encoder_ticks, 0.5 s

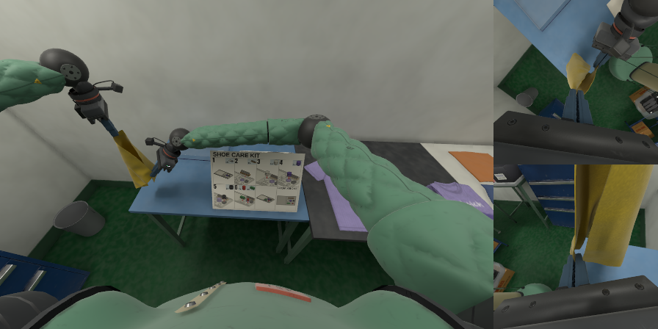R joints 75 3 -96 91 -76 40 -40, 584 407 215, -31 69 -65, 91 40 0, 2. L joints 107 79 -102 119 -86 92 -19, 622 484 404, 0 -1 -100, -86 -52 0, 2. Torso joints 817. Base. Head 0 48. Camera 143 8 774, 66 0 -75, 0 -100 1
2905,2086,954,3080,1180,2508,1595,2,3262,2951,885,3405,1073,3092,1829,2,817,0,0,2048,2047,2595

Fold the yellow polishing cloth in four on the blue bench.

3004,2092,906,3111,1125,2534,1759,0,3260,2946,865,3358,1061,3078,2200,0,817,0,0,2048,2047,2594
